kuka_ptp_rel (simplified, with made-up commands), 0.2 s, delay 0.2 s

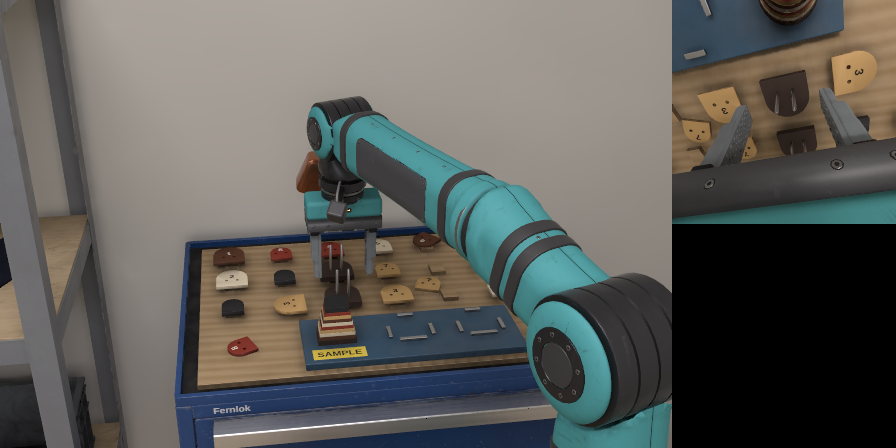R joints -41 3 88 0 89 18, 534 413 82, 0 0 -100, -39 92 0, 68. Base. Camera -551 118 705, 86 24 -44, 27 -96 -1

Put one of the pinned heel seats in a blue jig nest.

PTP_REL {A1 -0.03, A2 -0.02, A3 1.30, A4 0.00, A5 -1.29, A6 0.03}
